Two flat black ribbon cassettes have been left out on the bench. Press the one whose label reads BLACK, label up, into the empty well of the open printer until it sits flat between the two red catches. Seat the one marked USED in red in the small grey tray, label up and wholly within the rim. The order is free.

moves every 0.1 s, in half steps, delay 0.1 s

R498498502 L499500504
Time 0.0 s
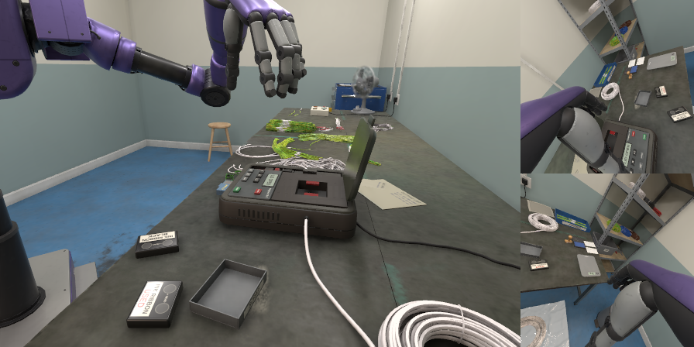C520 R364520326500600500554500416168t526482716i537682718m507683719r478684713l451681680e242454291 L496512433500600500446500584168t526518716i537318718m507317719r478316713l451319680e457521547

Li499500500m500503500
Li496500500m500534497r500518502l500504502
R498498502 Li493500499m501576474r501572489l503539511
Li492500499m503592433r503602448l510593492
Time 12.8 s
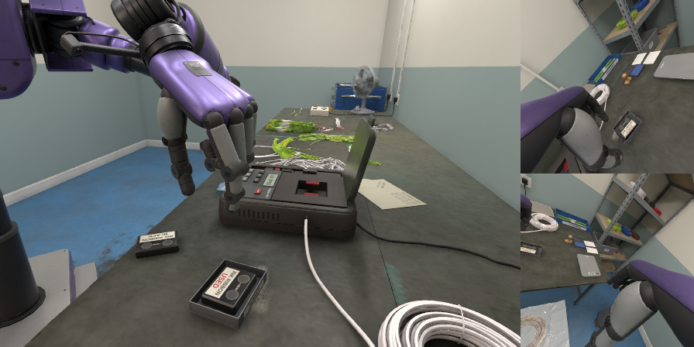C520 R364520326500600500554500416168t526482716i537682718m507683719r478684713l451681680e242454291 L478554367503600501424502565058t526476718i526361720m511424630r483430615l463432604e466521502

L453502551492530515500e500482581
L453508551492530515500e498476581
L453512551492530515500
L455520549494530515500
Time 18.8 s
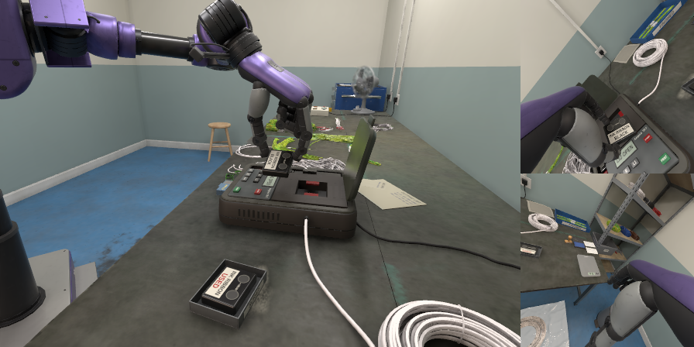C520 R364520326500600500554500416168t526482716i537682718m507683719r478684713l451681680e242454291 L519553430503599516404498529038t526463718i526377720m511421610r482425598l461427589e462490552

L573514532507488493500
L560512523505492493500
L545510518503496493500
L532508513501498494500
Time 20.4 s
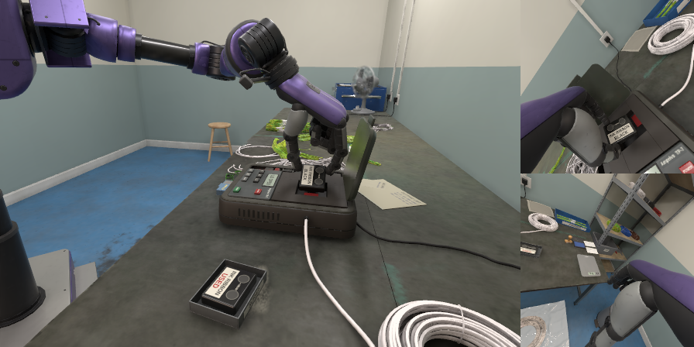C520 R364520326500600500554500416168t526481716i537682718m507683719r478684713l451681680e242454291 L539565434503598520403498524038t526463718i526377720m511421610r482425598l461427589e463499546

L497506494
L495500493
L495498491
L494498489
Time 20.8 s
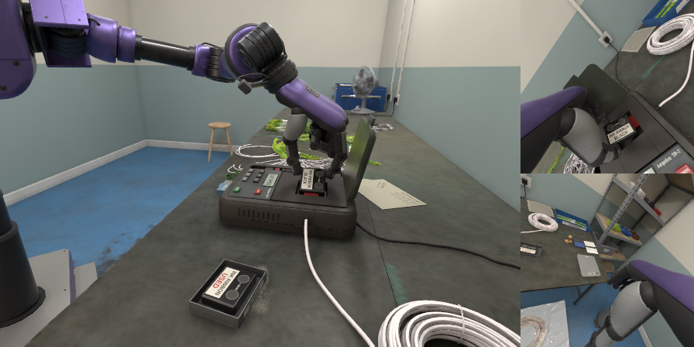C520 R364520326500600500554500416168t526481716i537682718m507683719r478684713l451681680e242454291 L539567431504598519403499524038t525463718i526376720m511421610r482425598l461427589e463501545

L496500488
L497498490
L497498494
L497498496
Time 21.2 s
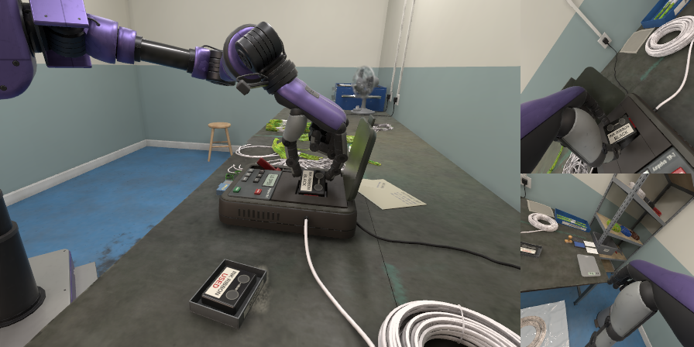C520 R364520326500600500554500416168t526481716i537682718m507683719r478684713l451681680e242454291 L538567429504598520403499524038t525463718i526377720m511421610r482425598l461427589e464504542

L498500500
L499502504
L499506508
L501508508
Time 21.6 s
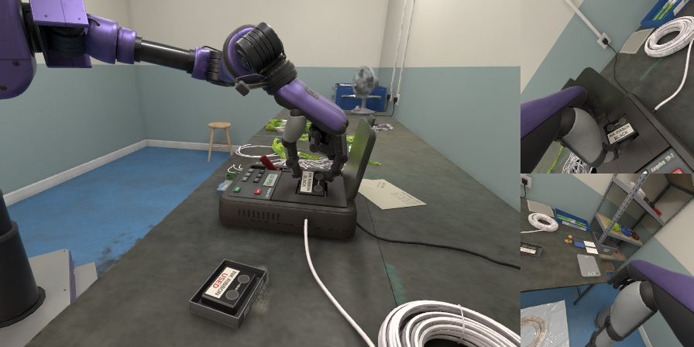C520 R364520326500600500554500416168t526481716i537682718m507683719r478684713l451681680e242454291 L538568429504598520403499524038t525463718i526377720m511421610r482425598l461427589e464504542

L501510508
L499510506
L499506504
L499502504
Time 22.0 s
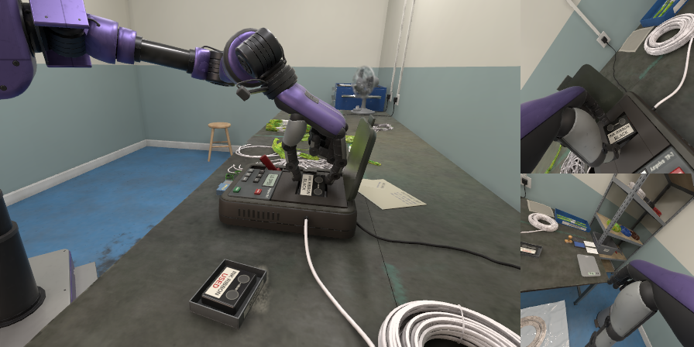C520 R364520326500600500554500416168t526482716i537682718m507683719r478684713l451681680e242454291 L538570429503598519403499524038t526463718i526377720m511421610r482425598l461427589e464504543

hold
hold
hold
hold
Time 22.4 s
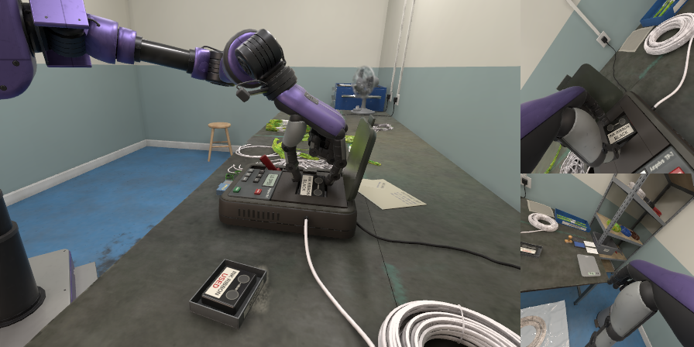C520 R364520326500600500554500416168t526482716i537682718m507683719r478684713l451681680e242454291 L538571429504598519403499524038t526463718i526377720m511421610r482425598l461427589e463504543

hold
hold
hold
Lt501490498i501509498
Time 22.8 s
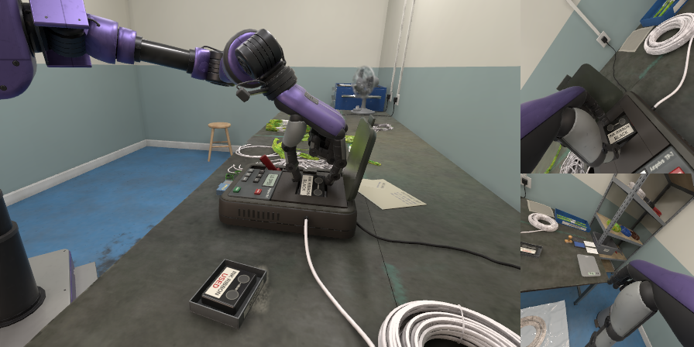C520 R364520326500600500554500416168t526482716i537682718m507683719r478684713l451681680e242454291 L538571429504598519403499524038t526463718i526377720m511421610r482425598l461427589e463504543

Lt501500500i500501500
Lt500502500i500499500
Lt500503500i500498500
Lt499503500i500496500
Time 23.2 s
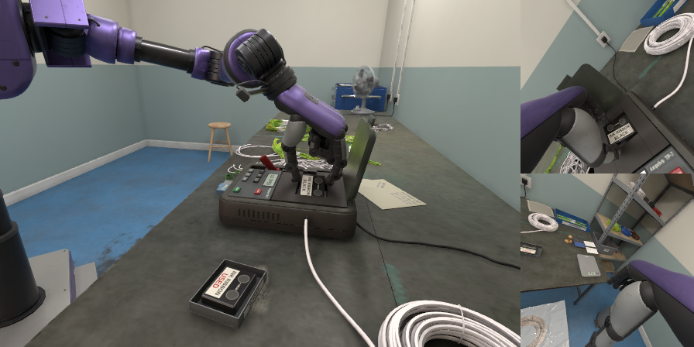C520 R364520326500600500554500416168t526482716i537682718m507683719r478684713l451681680e242454291 L538571429503598519403499524041t526465718i526375720m511421610r482425598l461427589e463504543

Lt500506500i500492500m500501505r500501503l500501503
Li500492500m500503512r500503507l502505505
Lt501503500i501496500m500503513r500502505l501502507
Lt501500500m500500511r500502511l502504507
